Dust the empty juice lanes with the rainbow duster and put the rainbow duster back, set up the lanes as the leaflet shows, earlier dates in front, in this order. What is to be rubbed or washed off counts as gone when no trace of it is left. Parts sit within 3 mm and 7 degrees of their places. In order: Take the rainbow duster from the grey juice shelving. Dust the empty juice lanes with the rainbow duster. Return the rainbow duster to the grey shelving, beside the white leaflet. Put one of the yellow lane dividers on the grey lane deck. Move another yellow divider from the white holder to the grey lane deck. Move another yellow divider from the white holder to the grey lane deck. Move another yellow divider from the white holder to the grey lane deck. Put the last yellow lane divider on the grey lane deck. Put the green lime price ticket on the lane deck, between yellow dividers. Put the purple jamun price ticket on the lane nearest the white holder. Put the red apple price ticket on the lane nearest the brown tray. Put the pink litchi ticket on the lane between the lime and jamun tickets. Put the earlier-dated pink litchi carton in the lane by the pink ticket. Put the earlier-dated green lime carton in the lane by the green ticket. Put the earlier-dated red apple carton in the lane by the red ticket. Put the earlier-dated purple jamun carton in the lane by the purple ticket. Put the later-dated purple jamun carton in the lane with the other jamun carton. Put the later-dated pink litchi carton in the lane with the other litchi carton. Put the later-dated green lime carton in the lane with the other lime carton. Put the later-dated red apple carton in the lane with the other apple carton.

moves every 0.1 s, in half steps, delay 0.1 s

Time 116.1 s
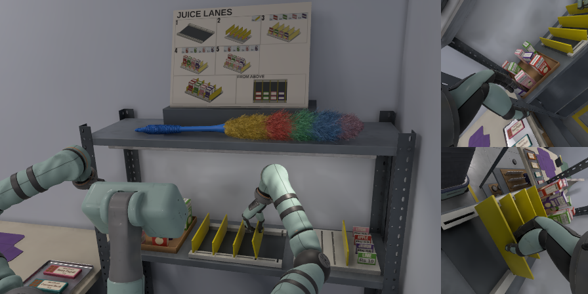C517 R523648511524595518403523506000t513533605i517547605m504545606e551639446 L411613487500600500477500403048t512491604i517430605m504430605e341597438

R512504499503502522500e499528496
R506504499503502512500
R498502500500504502500
R496500499500504498500
R496500499501504496500
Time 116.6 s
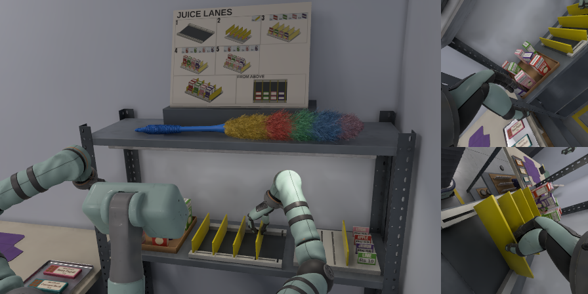C517 R525649512510598520401508509000t513533605i517547605m504545606e552644444 L412613486500600500477500403048t512491604i517430605m504430605e341597439

R496502501501504496500
hold
R501502498504502501500
R503502495507500502500
R504504493507498504500
